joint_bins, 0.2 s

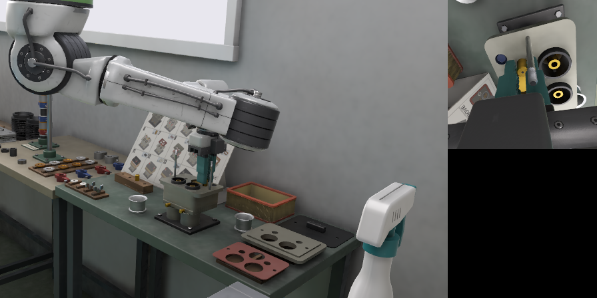R joints 56 78 -97 127 76 -92 165, 766 -2 932, 0 0 -100, -100 6 0, 13. Torso joints 434. Base. Camera -104 -782 1306, 75 62 -24, 65 -75 8

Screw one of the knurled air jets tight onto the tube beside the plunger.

129 128 128 129 127 128 130 62 128 128 128 128
